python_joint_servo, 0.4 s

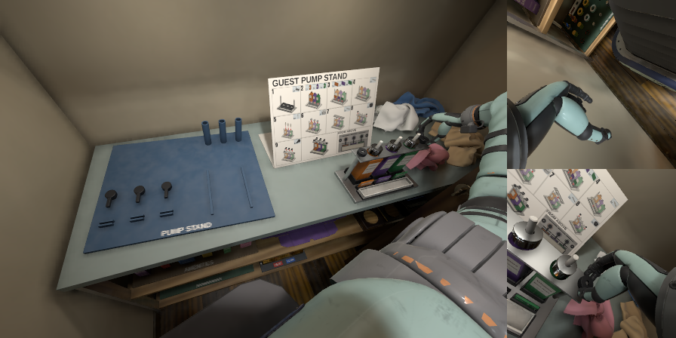R joints -8 61 64 64 93 -101 -5, 227 -782 978, 0 0 -100, 94 -33 0, 22, tips 13 21 105, 20 56 106, 6 57 106. L joints -37 9 -4 87 9 -43 3, 24 325 527, -48 23 -85, -86 5 50, 39, tips 13 -4 104, 12 -75 105, 6 -36 62. Torso joints 268. Base. Head -31 46. Camera 108 -44 1390, 52 -36 -77, -52 -85 5
right.servo_j([-0.139, 1.067, 1.113, 1.111, 1.631, -1.755, -0.096])
right.gripper.move(0.022)
right.move_thumb(0.013, 0.021, 0.105)
right.move_index(0.020, 0.056, 0.106)
right.move_middle(0.006, 0.057, 0.106)
left.servo_j([-0.646, 0.151, -0.078, 1.511, 0.158, -0.744, 0.046])
left.gripper.move(0.039)
left.move_thumb(0.013, -0.004, 0.104)
left.move_index(0.012, -0.075, 0.105)
left.move_middle(0.006, -0.036, 0.062)
torso.move(0.268)
base.move(0.000, 0.000, 0.000)
head.move(-0.548, 0.803)

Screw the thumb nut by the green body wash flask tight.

right.servo_j([-0.163, 1.043, 1.108, 1.179, 1.570, -1.714, 0.019])
right.gripper.move(0.006)
right.move_thumb(0.014, 0.037, 0.101)
right.move_index(0.019, 0.050, 0.104)
right.move_middle(0.005, 0.049, 0.102)
